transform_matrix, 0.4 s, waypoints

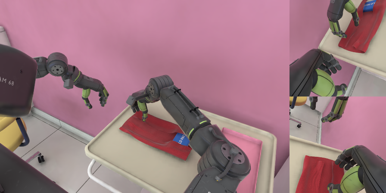R 555 91 838, 5 2 -100, 42 91 4, 47, tips 15 16 125, 21 78 125, 4 78 126, -13 78 122, -28 80 109. L 487 258 862, 0 0 -100, -82 58 0, 34, tips 15 -22 125, 21 -71 125, 4 -71 125, -12 -72 122, -28 -74 109. Base. Camera 23 -250 1381, 70 42 -58, 52 -85 1
right matrix: -0.906 0.419 0.049 0.555 0.421 0.907 0.022 0.091 -0.036 0.041 -0.999 0.838; gripper: 0.047; thumb: 0.015 0.016 0.125; index: 0.021 0.078 0.125; middle: 0.004 0.078 0.126; ring: -0.013 0.078 0.122; little: -0.028 0.080 0.109
left matrix: -0.576 -0.818 0.003 0.487 -0.818 0.576 -0.001 0.258 0.000 -0.003 -1.000 0.862; gripper: 0.034; thumb: 0.015 -0.022 0.125; index: 0.021 -0.071 0.125; middle: 0.004 -0.071 0.125; ring: -0.012 -0.072 0.122; little: -0.028 -0.074 0.109
base: 0.000 0.000 0.000

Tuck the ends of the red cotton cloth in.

right matrix: -0.984 0.177 0.010 0.553 0.177 0.984 -0.003 0.143 -0.010 -0.001 -1.000 0.821; ring: -0.013 0.079 0.122
left matrix: -0.583 -0.812 -0.003 0.486 -0.812 0.583 0.001 0.258 0.001 0.003 -1.000 0.862; thumb: 0.015 -0.022 0.124; little: -0.027 -0.073 0.109
